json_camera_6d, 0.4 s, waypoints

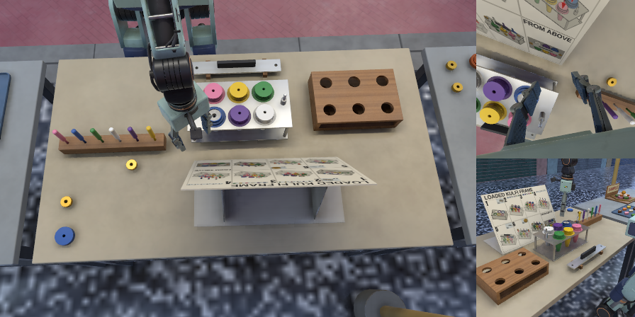R -115 -59 942, 2 37 93, -79 57 -21, 69. Base. Camera 1022, 1 -32 -95
{"arm": {"position": [-0.115, -0.059, 0.942], "rotation": [0.613, 0.731, -0.302, -0.790, 0.575, -0.213], "gripper": 0.069}, "base": [0.000, 0.000, 0.000]}

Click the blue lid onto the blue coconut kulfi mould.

{"arm": {"position": [-0.237, 0.027, 0.941], "rotation": [0.414, 0.817, -0.402, -0.910, 0.383, -0.159], "gripper": 0.069}, "base": [0.000, 0.000, 0.000]}
